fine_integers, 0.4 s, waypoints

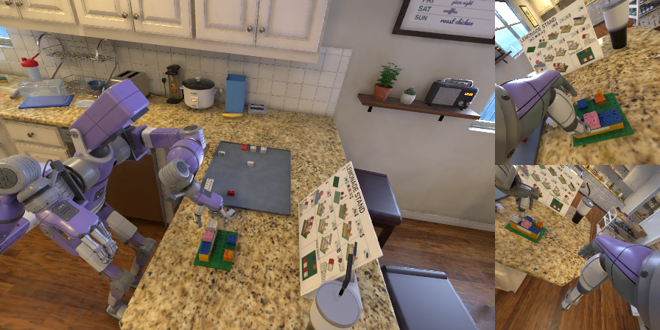R 382 -334 245, 0 0 -100, 100 0 0, 96, tips 15 -12 123, 21 106 124, 4 106 125, -13 107 122. L 587 -75 114, 11 -10 -99, -95 -31 -8, 47, tips 15 -5 125, 15 -89 125, 6 -44 74, -10 -40 66. Base. Camera 811 -610 782, -18 79 -58, 96 27 8
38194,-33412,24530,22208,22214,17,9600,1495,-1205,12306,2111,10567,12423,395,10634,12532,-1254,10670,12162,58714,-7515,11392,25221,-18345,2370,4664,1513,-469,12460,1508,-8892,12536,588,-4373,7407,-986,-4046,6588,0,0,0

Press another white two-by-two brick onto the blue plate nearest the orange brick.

38143,-33413,24525,22211,22209,3,9600,1492,-1201,12307,2112,10562,12425,393,10631,12533,-1256,10666,12164,59534,-3119,11392,26674,-14932,5056,2156,1611,-2766,12264,1611,-6592,12348,588,-4373,7207,-986,-4046,6388,14,-15,1
